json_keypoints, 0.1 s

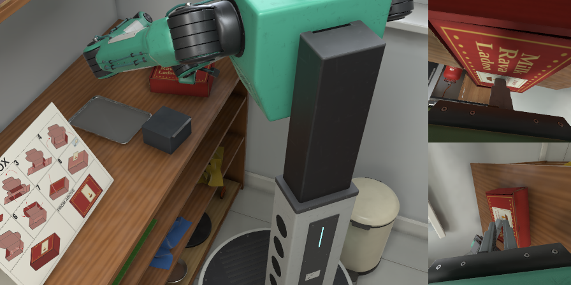R 484 130 970, 67 -37 -64, -56 32 -77, 13. L 600 127 898, -40 -58 -71, 83 -56 0, 0. Base. Camera -883 567 1999, 68 -25 -69, -35 -94 -1
{"right": {"points": [402.9, 173.7, 1046.7, 493.0, 124.5, 982.4, 474.4, 135.0, 956.9]}, "left": {"points": [647.8, 197.3, 983.1, 608.6, 121.9, 897.8, 592.0, 133.0, 897.9]}, "base": [0.0, 0.0, 0.000]}

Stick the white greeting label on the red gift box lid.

{"right": {"points": [403.3, 173.7, 1046.5, 493.3, 124.6, 982.0, 474.7, 135.1, 956.6]}, "left": {"points": [647.9, 196.2, 983.5, 608.5, 120.9, 898.2, 591.9, 132.1, 898.4]}}
